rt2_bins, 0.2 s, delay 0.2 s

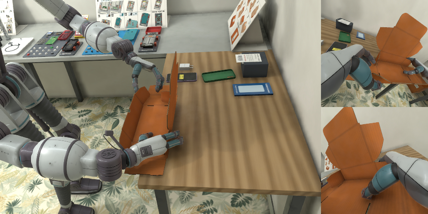R 628 -224 770, 26 82 -51, 95 -13 28, 88, tips 39 3 150, 29 111 155, 6 111 154. L 539 57 809, 4 -82 -57, -100 -5 0, 72, tips 21 -12 153, 29 -105 154, 6 -104 154. Base. Camera 748 -985 1531, -12 77 -62, 99 6 -11

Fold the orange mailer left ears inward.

0 128 128 128 128 128 128 58 128 128 128 128 128 128 128 128 128 128 128 128 128 128 128 101 128 128 128 128 128 128 128 128 128 128 128 128
